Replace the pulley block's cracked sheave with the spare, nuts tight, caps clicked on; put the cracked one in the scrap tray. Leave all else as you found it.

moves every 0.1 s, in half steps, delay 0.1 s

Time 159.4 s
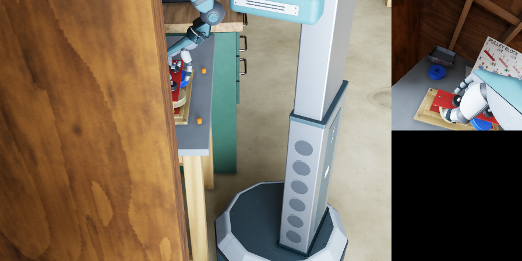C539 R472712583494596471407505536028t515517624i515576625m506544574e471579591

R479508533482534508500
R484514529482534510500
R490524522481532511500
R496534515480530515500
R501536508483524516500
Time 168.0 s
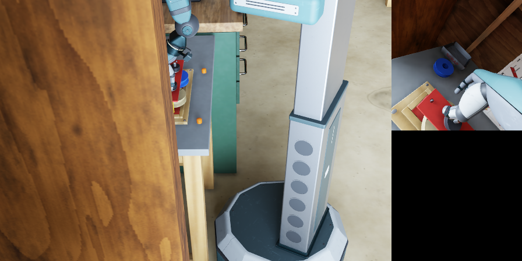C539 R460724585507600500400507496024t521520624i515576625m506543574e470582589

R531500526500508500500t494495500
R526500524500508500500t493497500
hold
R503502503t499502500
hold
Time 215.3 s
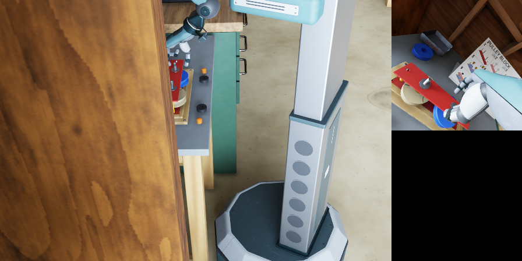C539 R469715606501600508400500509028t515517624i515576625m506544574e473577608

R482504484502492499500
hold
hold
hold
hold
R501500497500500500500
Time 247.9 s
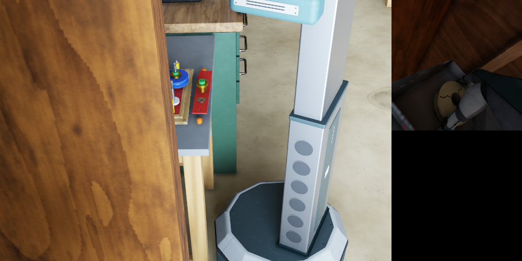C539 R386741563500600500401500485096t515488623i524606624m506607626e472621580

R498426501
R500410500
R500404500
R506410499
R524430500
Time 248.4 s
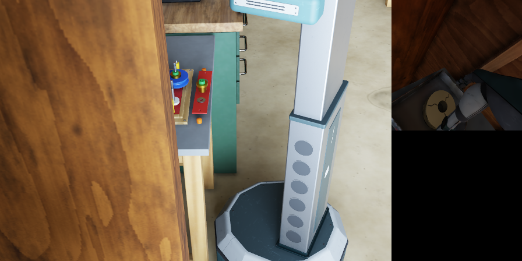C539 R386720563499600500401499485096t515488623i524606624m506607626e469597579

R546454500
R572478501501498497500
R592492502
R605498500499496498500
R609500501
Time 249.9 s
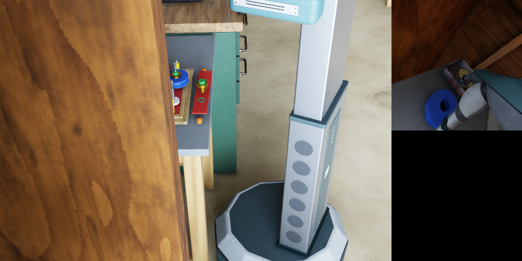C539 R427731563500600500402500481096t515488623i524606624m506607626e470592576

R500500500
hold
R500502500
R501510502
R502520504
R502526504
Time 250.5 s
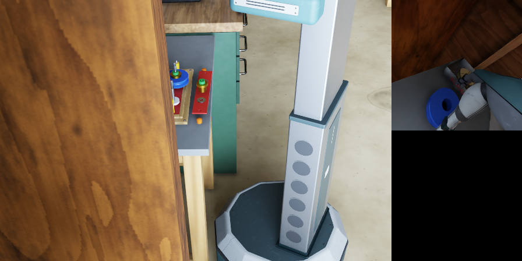C539 R427733564500600500402500481096t515488623i524606624m506607626e470594576

R501528502
R500526500
R501522502
R500512500
hold
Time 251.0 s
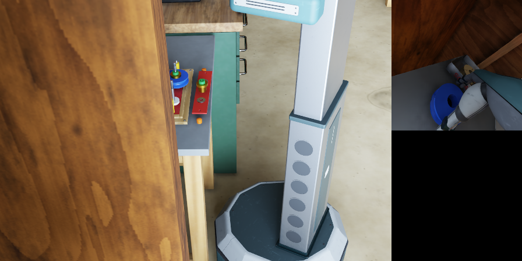C539 R427739564500600500402500481096t515488623i524606624m506607626e470600576

hold
R500500500
Rt500506502i500493501m500495500
hold
Rt500506501i500493501m500496500
Rt500504500i500495500m500496500
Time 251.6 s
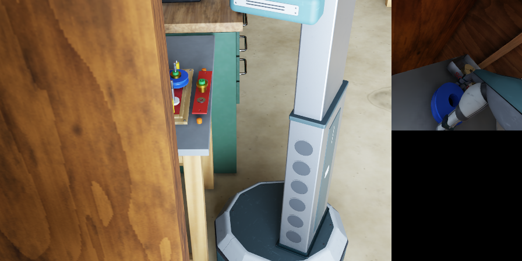C539 R427739564500600500402500481091t515494625i524598626m506602625e470600576

Rt500503500i500495500m500496500
Rt500499500i500501500m500495500
Rm500495500
Rm500495500
Rm500495500
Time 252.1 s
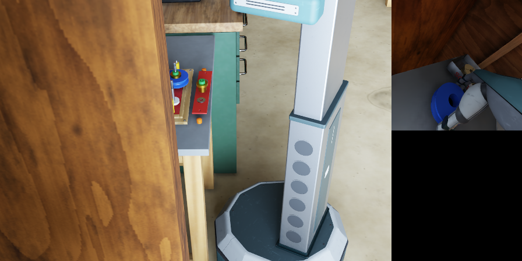C539 R427739564500600500402500481088t515493624i524598626m506595625e470600576

Rt500507501i500497500m500498500
Rt500515502i499493501m500496500
Rt500521502i499491501m500492499
Rt500518502m500490500
Ri500491501m500489500
hold
Rt500518501
hold
R500498500
R500492500
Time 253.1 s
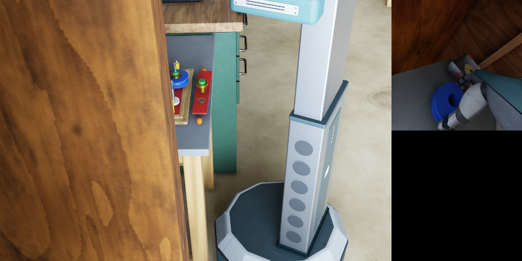C539 R427739564500600500402500481083t515497625i524595626m506595626e470600576

R500482500
R500472500
R501462502
R503442503
R507424506500502500500
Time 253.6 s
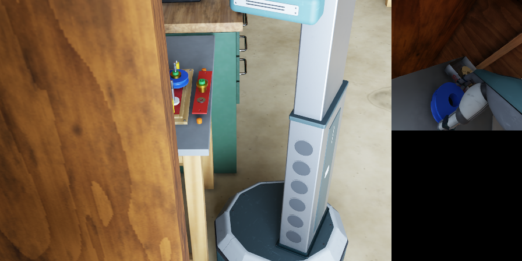C539 R427733564500600500402500481083t515497625i524595626m506595626e470592576

R516408511
R529404518499504498500
R551420532499506498500
R573446547500508500500
R586474557500510500500
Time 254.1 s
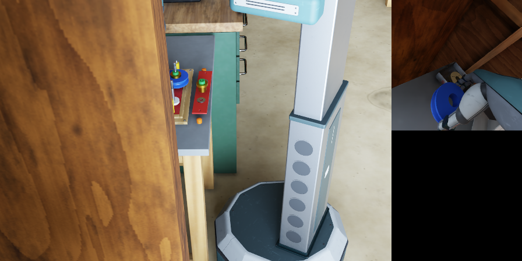C539 R435711569500600500401500484083t515497625i524595626m506595626e474570580

R591492559499512498500
R592500561501514497500
R589500560502514499500
R577500552500512500500
R562502543500512500500
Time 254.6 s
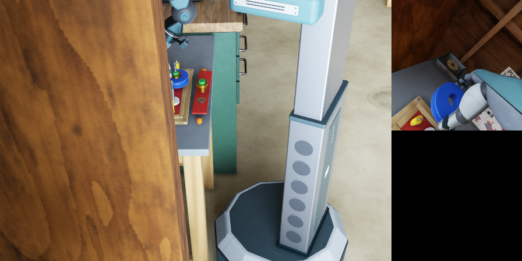C539 R458709584500600500400500496083t515497625i524595626m506595626e474570589

R542514532
R528528520501506497500
R513538510
R504542505
R501544502
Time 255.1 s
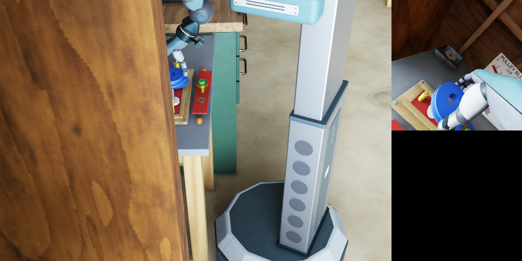C539 R466715589500600500400500501083t515497625i524595626m506595626e471579593

R500546500t501517502i498491501
R500550500
R500552500
R500548500
R500538500
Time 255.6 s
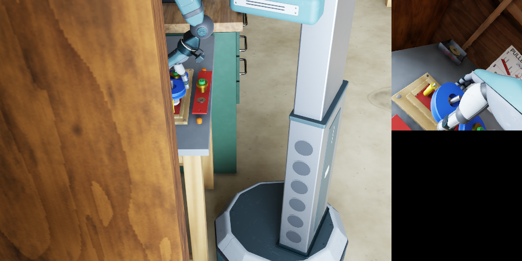C539 R466728589501600500400501501083t515497625i523595626m506594626e469592593

R501526502
R503514501
R500506500
hold
hold
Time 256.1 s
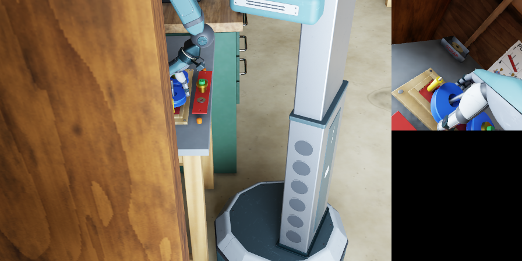C539 R466734589500600500400500501083t515497625i523595626m506594626e468597593

hold
Rt500513502i500494501m501493500
R503498501t499509501i500496500m501495499
Rt499507501i500497500m501496500
Rt499505501i500498500m501497500
Ri500499500m500498500
Rt500504501
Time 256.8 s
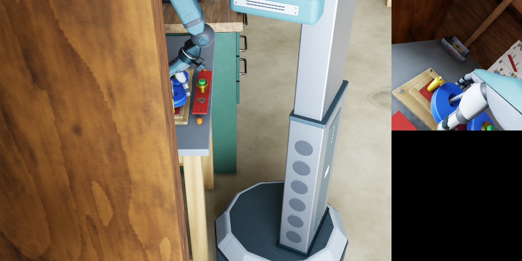C539 R467733590500600500400500501085t515495625i524595625m507595625e468596593

Rt500503500m500498500
hold
Rt501502500i499499500
hold
hold
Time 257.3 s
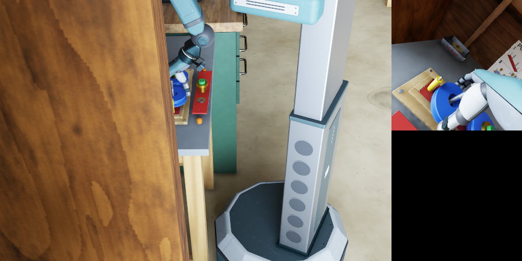C539 R467733590500600500400500501086t515495624i523596625m506595625e468596593

hold
R498500501
hold
Rt499502501
hold
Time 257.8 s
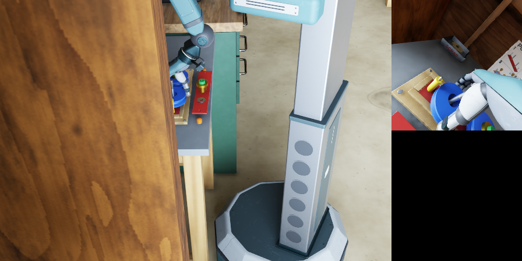C539 R466734590500600500400500501086t515494624i523596625m506595625e468597593

Ri500500501m500499500
Rt500502500
Rt500501500i500499500
Rt500499500i500500499m500501500
Rt500496499i500503499m500503500
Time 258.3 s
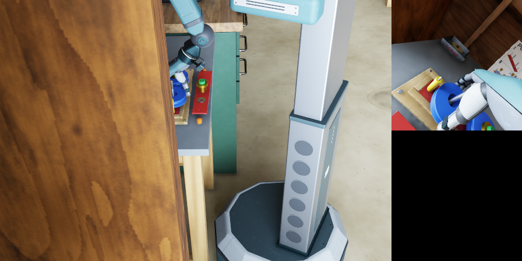C539 R466734590500600500400500501087t515493624i523596625m506595625e468596593

Rt500495499i500506500m500505500
Ri500506500m500509500
Ri500505500
Ri500503499
hold
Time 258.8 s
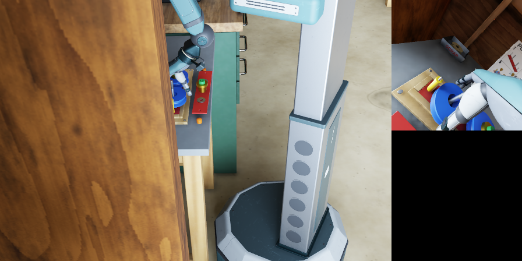C539 R466733590500600500400500501096t515489623i523604625m506605626e468596593

hold
R500482500
R500460500
R500438500
R502428499
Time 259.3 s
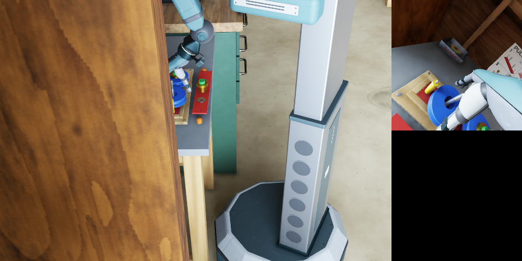C539 R466726590500600500400500501096t515488623i523601626m507605626e469589593

R500436500
R500456500
R500478500
R500492500
hold
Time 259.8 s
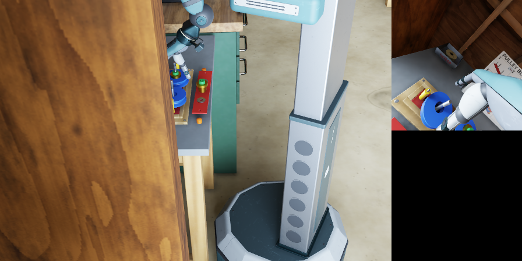C539 R466716590500600500400500501096t515488623i523601626m507605626e471578593

hold
R514500507500502500500t500509501i501498499m500495499
R531500517500506500500t500515501i501492499m500489499
R549498527500510500500t500514501i500491500m500488500
R563498534500514500500t500511500i500490500m500487501
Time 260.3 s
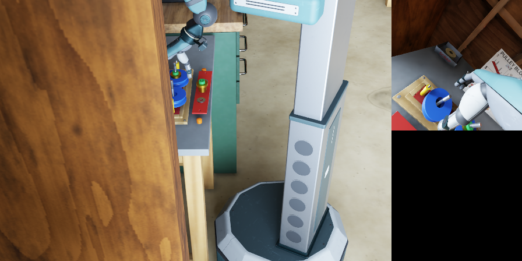C539 R472716592500600500400500505077t515502625i524593625m506595625e471580596

R573500538501516502500t500511500i500488500m500487501
R577502541501518502500t500505500i500490500m500489500
R568516536500518500500t500504500i500496500m500495500
R554530529500516500500t500501500
R534534518500510500500t500507499i500497499m500497499
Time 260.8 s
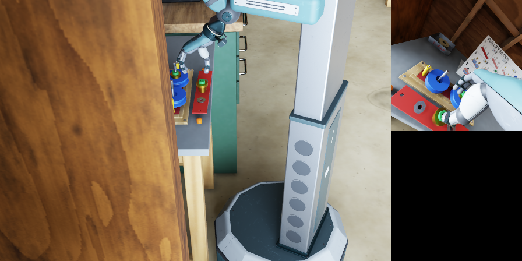C539 R489719601500600500402500520056t515511625i524582626m506582626e470593609

R517530510500506500500t500501500i500498500m500498500
R507518506t501508499i500494499m500494499
Rt500499500i500501500m500501500
Ri500502500m500502500
hold
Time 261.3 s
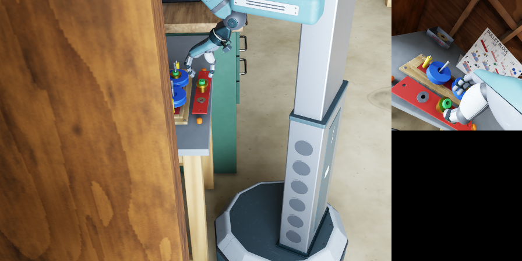C539 R492723603500600500403500523050t515515624i524580625m506580625e471598611

R500502500
R500514500
R500526500
R500532500
R498532501
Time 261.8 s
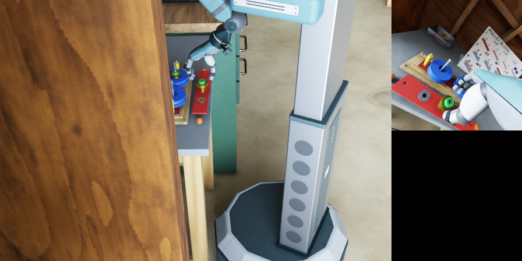C539 R492727603500600500403500523052t515514624i524580625m506580625e471603611

R501528502
R501522502
R500512500
R500504500
hold
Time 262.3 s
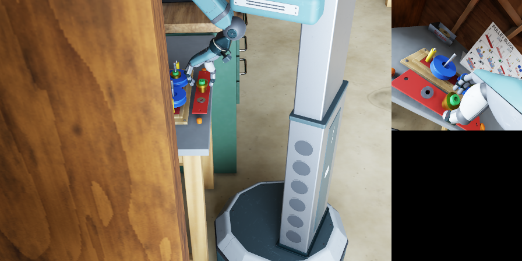C539 R492732603500600500403500523052t515514624i524580625m506580625e471607611

hold
Rt500505500i500495500m500495500
hold
Rt500505500i500495500m500495500
Rt500504500i500495500m500495500
Rt500504500i500495500m500495500
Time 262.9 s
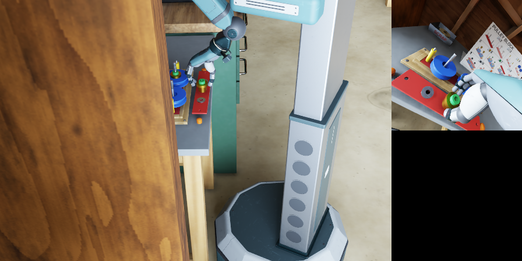C539 R492732603500600500403500523040t515519624i524574625m506574625e471607611

Ri500495500m500495500
Rt500498500i500495500m500495500
Ri500495500m500495500
Rt500505500i500499500m500499500
Rt501514498i500498499m500498499
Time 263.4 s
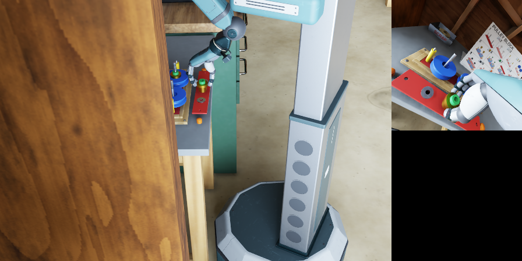C539 R492732603500600500403500523035t515518624i524568625m506568625e471607611

Rt502521496i499495499m500495498
Ri499493498m500493497
Rt501519496i499490498m500490497
Rt500513497i499492498m500492497
Rm499493498
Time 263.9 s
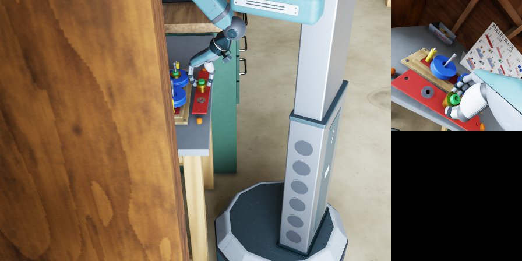C539 R492732603500600500403500523031t515523624i524569625m507569625e471607611

Rt501513497
Ri499494499
R500496500
R500490500
R500480500
R497470499500498500500
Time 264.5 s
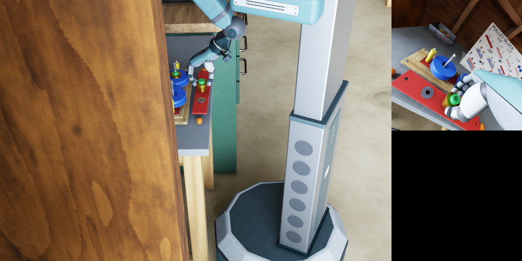C539 R492731603500600500403500523032t515522624i524569626m506569625e471605611

R491458495500496500500
R483450492500494500500t501515497i499492498m500492498
R475444487500492500500t502517496i499491498m500491497
R464442483500490500500t502519496i499490498m500490497
R457444477500488500500
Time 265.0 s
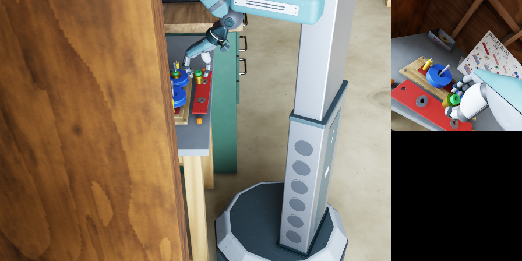C539 R487719601500600500402500518031t515522624i524568625m506569625e470589607

R451448473500486500500t502519495
R448460470500486500500
R440476467500486500500
R443490468500488500500
R451496471500490500500
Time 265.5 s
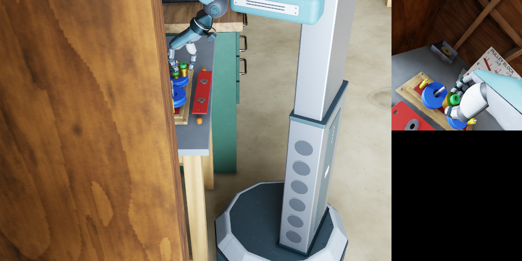C539 R474709593500600500400500506031t515523624i524568626m506569626e473573597

R463500479500494500500
R474504485500496500500
R485506491
hold
hold
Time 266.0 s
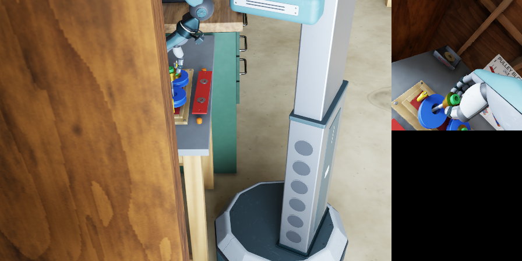C539 R466710589500600500400500501031t515523624i524568626m506569626e473572593

hold
R500500500500500500500
R500504500
R500506500
R500506500
R500506500
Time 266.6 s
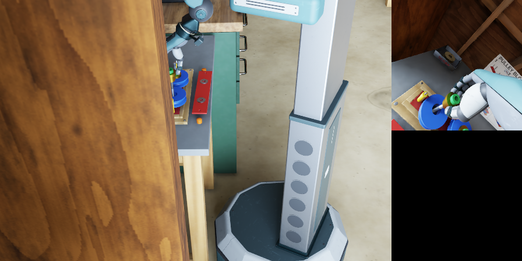C539 R466711589500600500400500501031t515523624i524568626m506569626e472573593

R500506500
R500504500
hold
hold
hold
R501510502
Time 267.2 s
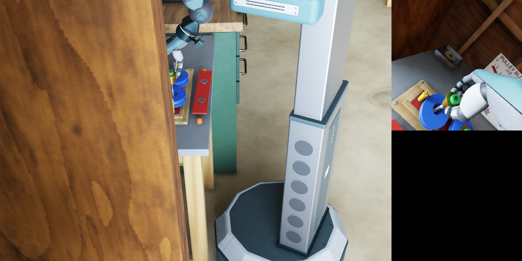C539 R466713589500600500400500501031t515523624i524568626m506569626e472575593

R501520502
R500526500
R500524500
R500518500
R500512500
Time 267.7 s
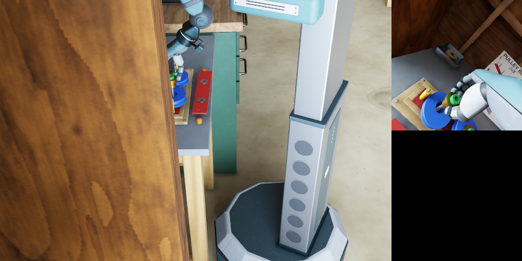C539 R466718589500600500400500501031t515523624i524568626m506569626e470581593

R501508502
R501508502
R501512502
R500516500
R500522500
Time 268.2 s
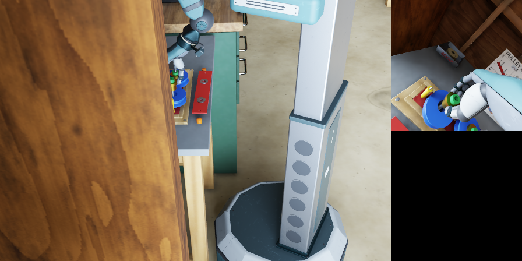C539 R466721589500600500400500501031t516522624i524568626m506569626e470584593

R500522500
R500518500
R500512500
R500508500
R500508500
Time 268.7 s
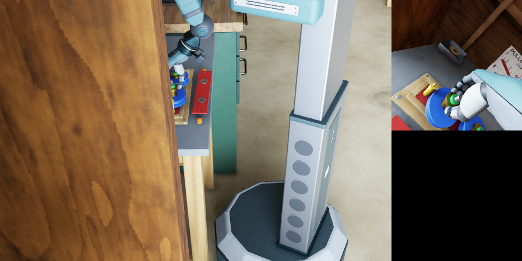C539 R466726589500600500400500501031t516522624i524568626m506568626e469589593

hold
Ri498490497
hold
hold
R500506500
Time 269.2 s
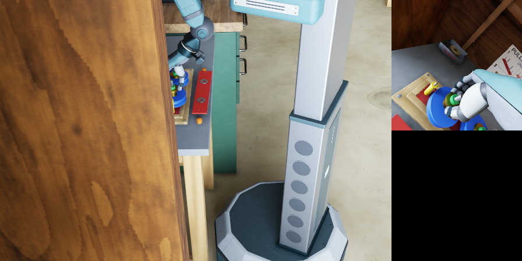C539 R466727589500600500400500501031t516522624i524568625m506568626e469590593

R500512500
R501516502
R501516502
hold
R500502500
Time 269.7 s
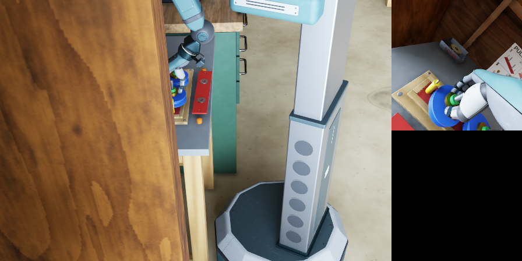C539 R466731589500600500400500501031t516522624i524568625m506568625e469594593

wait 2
Rt501515497i499493498m500493497
Rt500505499i499498499m500498499
Rt500499500i500501500m500501500
Rt500497500i500503500m500503500
R500500500t500496500i500505500m500505500
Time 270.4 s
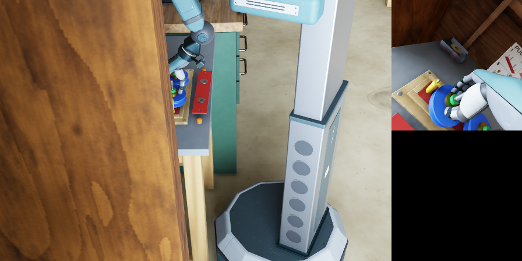C539 R466731589500600500400500501034t516520625i524569625m506569625e469594593

Rt500488500i500514500m500514500
Rt500491500i500511500m500511500
Rt500495500m500509500
hold
Rt500501500
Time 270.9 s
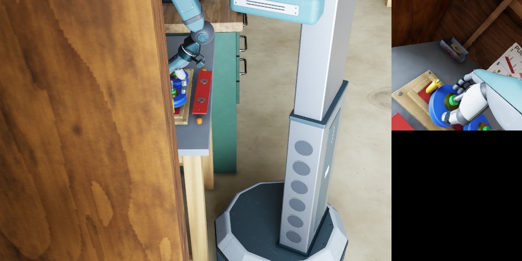C539 R466731589500600500400500501057t515510625i524582625m506583625e469594593

hold
Rm501501500
hold
Rm501500500
Rm500499500
R500496500t500497500i500503500m500502500
R502480499
R505460502
R521442513500504500500m499500500
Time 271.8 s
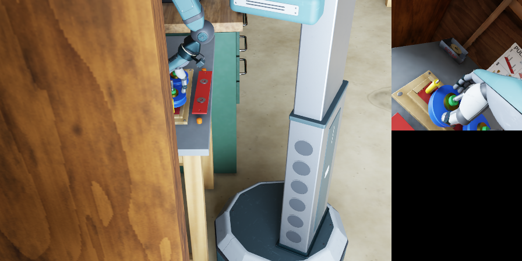C539 R467728589500600500400500501061t515509625i524585625m507586625e469590593

R543434523500508500500
R568446536500514500500
R584468544500518500500
R585496546502520499500
R575522542504516498500
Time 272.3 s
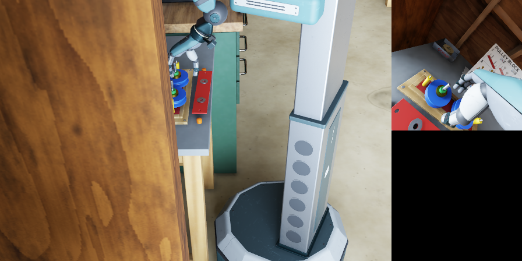C539 R482715597500600500401500512062t515509625i524585625m506586625e470586604

R553550527508504499500
R531568515511492500500
R514564507511488500500
R508546503508490499500
R505524502
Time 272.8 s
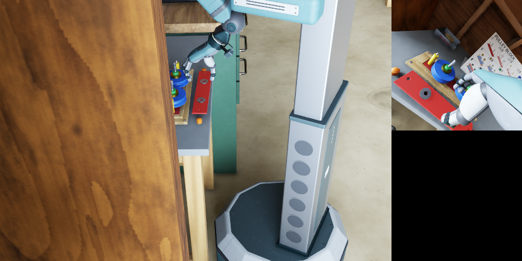C539 R491729602501600507401500511062t515509625i524585625m506586625e470604610

hold
hold
hold
R498516501
R500530500
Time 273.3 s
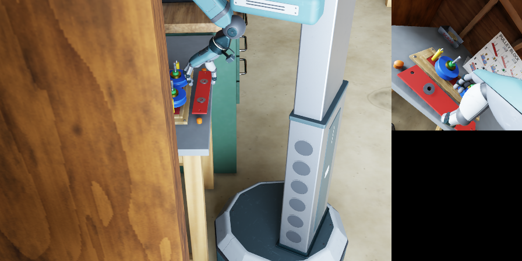C539 R492732602501600508400500510062t515509625i524585625m506586625e471606610

R500534500
R500530500
R500526500
R500522500
hold
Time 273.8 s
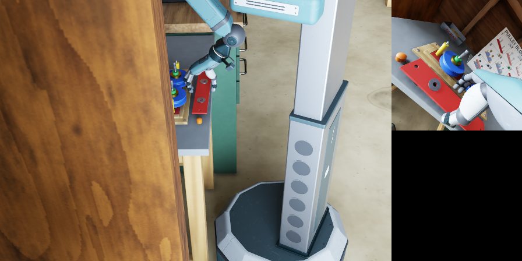C539 R492739602501600508400500510062t515509625i524585625m506586625e471613609

R500504500
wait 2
Rt500505500i500495500m500495500
hold
Ri500495500m500495500
Rt500504500i500495500m500495500
